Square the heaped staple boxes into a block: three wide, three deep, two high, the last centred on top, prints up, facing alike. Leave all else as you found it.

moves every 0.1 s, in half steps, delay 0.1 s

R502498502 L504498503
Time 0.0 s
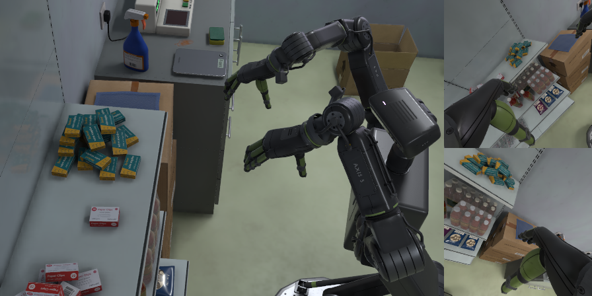C546 R539753541500600499404500527096t515488623i521606624m504606625r487607622l472604602e615725588 L549724453500600501596500473096t515512623i521394624m504394625r487393622l472396602e604726400

R502492502 L504492503
R504480503e500482500 L502478502e500482500
R504462501e502464500 L502462502e500464500
R502450502e500454500 L504450503e500454502
R502448502e500456498 L504448503e501454504
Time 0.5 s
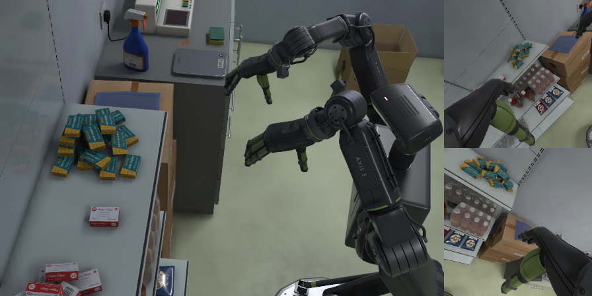C546 R539745541500600499404500527096t515488623i521606624m504606625r487607622l472604602e615719587 L549717453501600501596500473096t515512623i521394624m504394625r487393622l472396602e604719401

R504452503e500458500 L504452503e500456502
R504462503e500460502 L504460501e501460496
R504476503e499466506 L504476501e499470490
hold
hold
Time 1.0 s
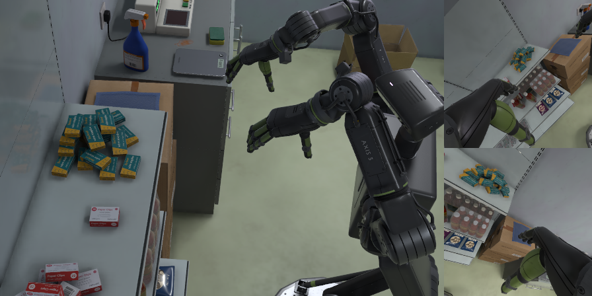C546 R539737541500600499404500527096t515488623i521606624m504606625r487607622l472604602e615710588 L549708453501600501596500473096t515512623i521394624m504394625r487393622l472396602e604711400

hold
R504496501 L504494503
hold
B502501503
B509505513
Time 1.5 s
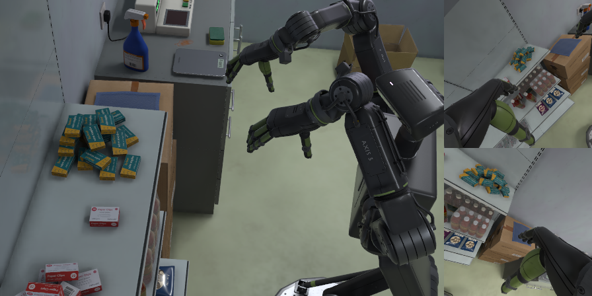C546 R539737540500600499404500527096t515488623i521606624m504606625r487607622l472604602e614710588 L549708453500600501596500473096t515512623i521394624m504394625r487393622l472396602e604711400

B520511527
B531518542
B540523554
B546527563
B550530569
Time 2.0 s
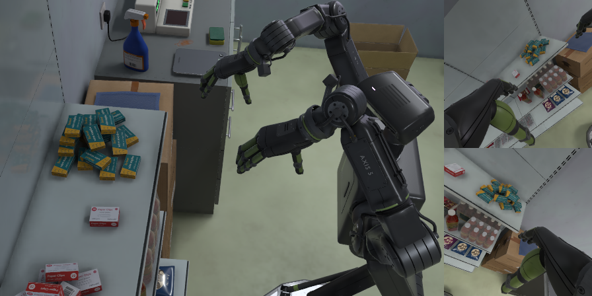C546 R514738517500600499401500511096t515488623i521606624m504606625r487607622l472604602e581710575 L538708433500600500599500489096t515512623i521394624m504394625r487393622l472396602e602711389

B551532572
B550531571
B546529565
B541525557
B533519546
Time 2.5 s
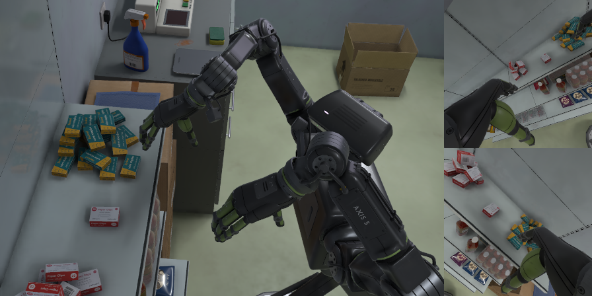C546 R485738472501600500401500486096t515488623i521606624m504606625r487607622l472604602e535710547 L529709396500600501599500514096t515512623i521394624m504394625r487393622l472396602e602711371

B523513533
B512507517
hold
hold
hold
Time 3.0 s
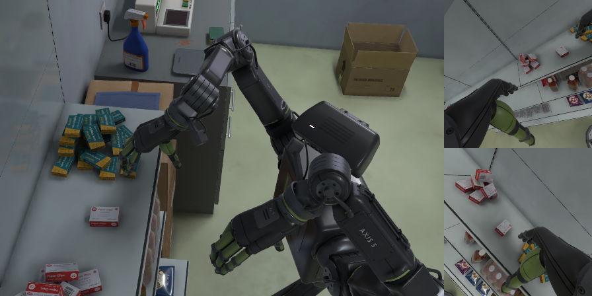C546 R480737462500600499402500479096t515488623i521606624m504606625r487607622l472604602e526710539 L530708389500600501598500520096t515512623i521394624m504394625r487393622l472396602e603710367

hold
hold
hold
hold
hold
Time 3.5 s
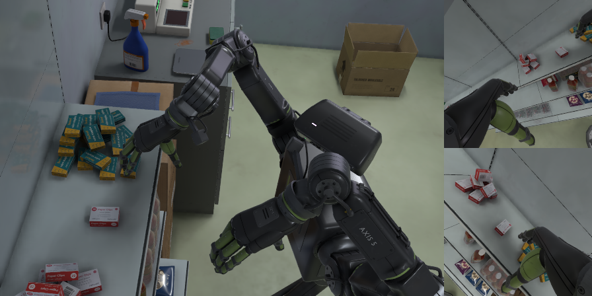C546 R479738461501600500402500479096t515488623i521606624m504606625r487607622l472604602e525710538 L528709388500600501598499520096t515512623i521394624m504394625r487393622l472396602e603710367

hold
hold
L502498502
R500500500i501500500r500492501l500499501
Ri502500500m501500500r500462496l502480507
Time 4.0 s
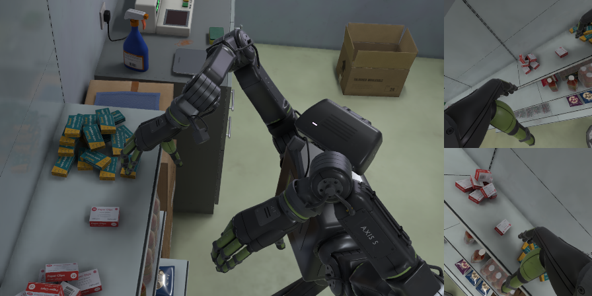C546 R480737461500600499402500479096t515488623i521606624m504606625r487605622l472604602e525710538 L529708388500600501598500520096t515512623i521394624m504394625r487393622l472396602e603711367

Rm502500500r502437471l505448498
Ri502500500m502500500r502446450l507437471
Rr502473451l505458452
Rr501495472
Rl500500482 L501498504
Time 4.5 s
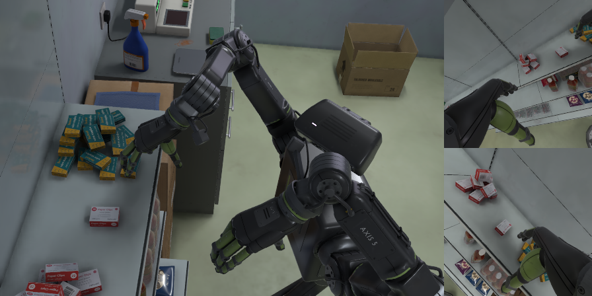C546 R480738461500600499402500479096t515488623i524605624m506606625r490540569l478538565e525710538 L529708388500600501598500520096t515512623i521394624m504394625r487393622l472396602e603711367

hold
Rr500500498l501500498
R504500499496500497500
R509504489491500493500r500500499
R515508480483500490500e496504503
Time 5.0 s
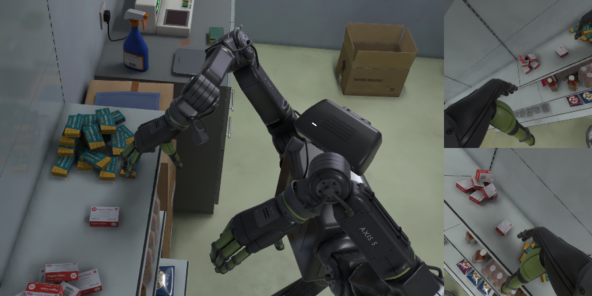C546 R481738460503600496402502479096t515488623i524605624m506606625r490540566l479539560e524710538 L529709388500600501598500520096t515512623i521394624m504394625r487393622l472396602e603711367

R518510472476500485500e495506505
R525512463471500478500e491508507
R532512454465500473500e487512506
R539506447458502466500e487514510
R544500443451506457500e486516512
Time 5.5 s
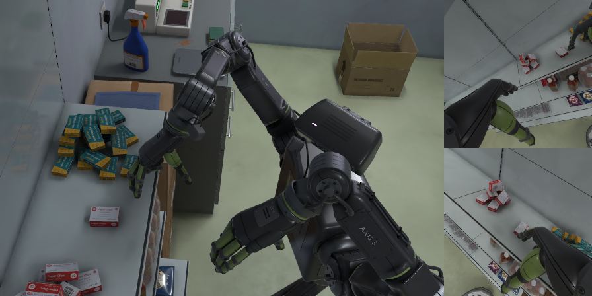C546 R488741447524592468404517477096t515488623i524605624m506606625r490540566l479539560e522713540 L529709388500600501598500520096t515512623i521394624m504394625r487393622l472396602e603711367

R546488442448510451500e484518514
R548478442445514442500e482520514
R546464443442518434500e480522515
R537450450439522423500e480526517
R524436459439526415500e480528517
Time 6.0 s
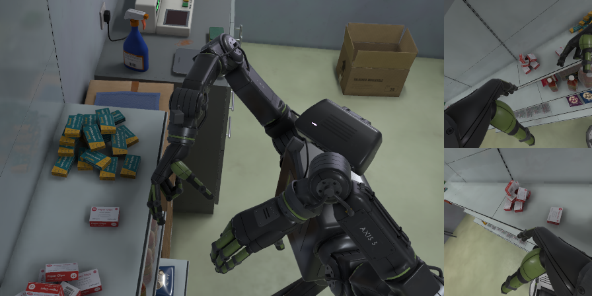C546 R501732429554539425421554471096t515488623i524605624m506606625r490540566l479539560e517718543 L529709388500600501598500520096t515512623i521394624m504394625r487393622l472396602e603710367

R504428468440530405500e480530517
R482420482441534395500e480532517
R458420496444536388500e479534519
R434430511445538382500e481534522
R412450527446540376500
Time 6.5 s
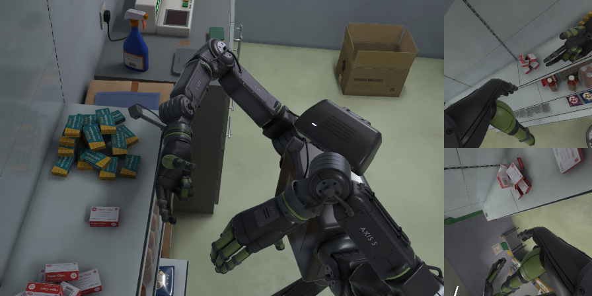C546 R491709424518450415481583448096t515488623i524605624m506606625r490540566l479539560e512726548 L529708388500600501598500520096t515512623i521394624m504394625r487393622l472396602e603711367

R394476540448540372500
R384504553451540368500
R380528565449540368500
R385526580444544374500
R399494596439548383500
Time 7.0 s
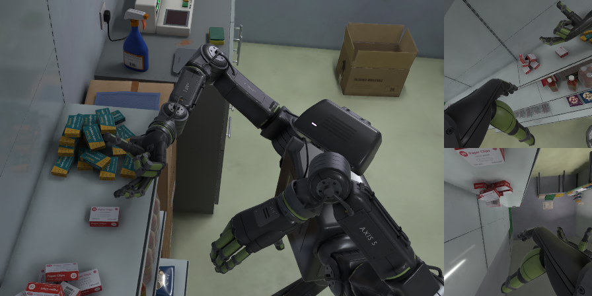C546 R457710441422455457532531410096t515488623i524605624m506606625r490540566l479539560e509734554 L529709388500600501598500520096t515512623i521394624m504394625r487393622l472396602e603711367

R419458608431548394500e524474515
R445444614424548403500e530464514
R469448611419546411500e531466512
R490458604420544419500e531468512
R504470595421542423500e533468510
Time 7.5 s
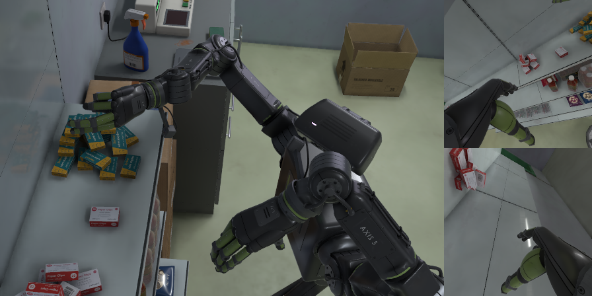C546 R442703471404529502484451414096t515488623i524605624m506606625r490540566l479539560e517726558 L529708388500600501598500520096t515512623i521394624m504394625r487393622l472396602e603711367

R513488584425542424500e531468506
R515518573439544425500e527470497
R513544558459544430500e522472489
R514556548472542436500e517472480
R519554543482540441500e515474480
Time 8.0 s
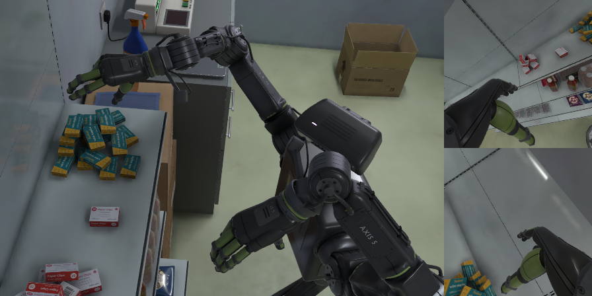C546 R447713489445583504422450462096t515488623i524605624m506606625r490540566l479539560e523719557 L529708388500600501598500520096t515512623i521394624m504394625r487393622l472396602e603711367

R525546538485538448500e513476479
R532536532488534454500e513478481
R537526529489530458500e510482483
R535518523491526464500e508484485
R530512518493522473500e508488487
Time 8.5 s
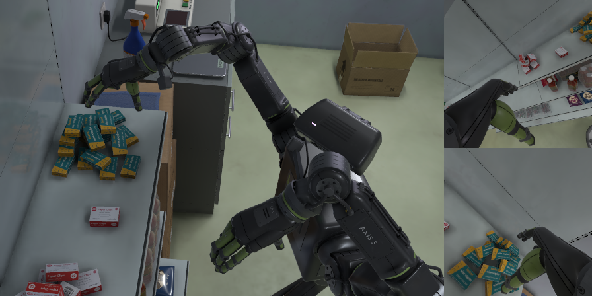C546 R456723497486599503401486494096t515488623i524605624m506606625r490540566l479539560e526714553 L529708388500600501598500520096t515512623i521394624m504394625r487393622l472396602e603710367

R526508514495518479500e508490489
R521506511496514483500e505492491
R515502508498508488500
R509498505499504494500
hold
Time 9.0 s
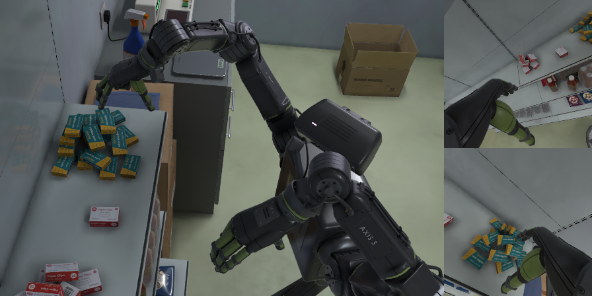C546 R461725499500600500400500505096t515488623i524605624m506606625r490540566l479539560e528712551 L529709388500600501598500520096t515512623i521394624m504394625r487393622l472396602e603711367

R504498503
hold
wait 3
R504496503
hold
hold
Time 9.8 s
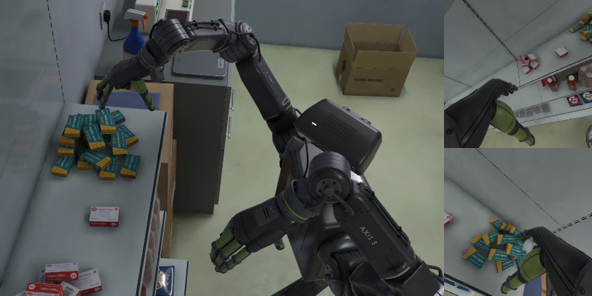C546 R461725499500600500400500505096t515488623i524605624m506606625r490540566l479539560e528712551 L529709388500600501598500520096t515512623i521394624m504394625r487393622l472396602e603711367

hold
R496498499502494500500t500508501i500489501m500492500
R491500495506490501500t500512501i500485501m500488500
R489500492506488501500t500514501i500487500m500488500
R489502492506488501500t500512500i500489500m500488500
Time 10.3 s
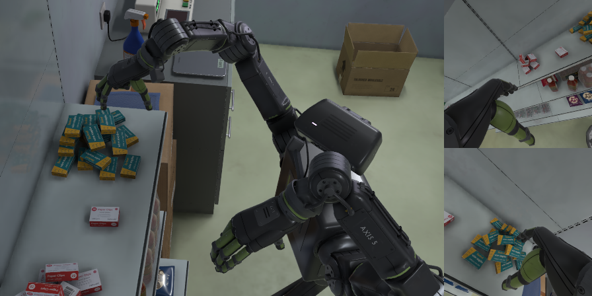C546 R460725498500600503400500500083t515497624i524593626m506597625r490540566l479539560e526712550 L529708388500600501598500520096t515512623i521394624m504394625r487393622l472396602e603711367

R487506492508488499500t500513500i500488500m500488500
R485510492508486499500t500513500i500489500m500488500
R485514492508486501500t500505500i500495500m500489500
R485516492506486501500t500504500i500497500m500495500
R485514492506486501500t500503500m500496500
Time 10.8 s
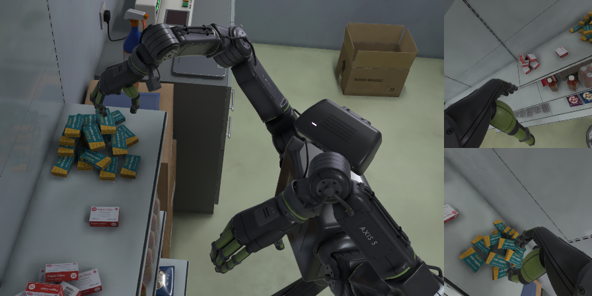C546 R455728496499600510401500488052t515513624i524579625m506580625r490540566l479539560e523714547 L529709388500600501598500520096t515512623i521394624m504394625r487393622l472396602e603711367

R485514492508486501500t500499500i500499500m500499500
R485514492508486501500t500503500i500497500m500497500r500500499l500500499
R485514492506486501500t500499500i500499500m500499500r500501500
R487516492506486501500t500505500i500498500m500498500r500500499
R487516492508486501500t500501500i500501500m500501500r500500501e493504491
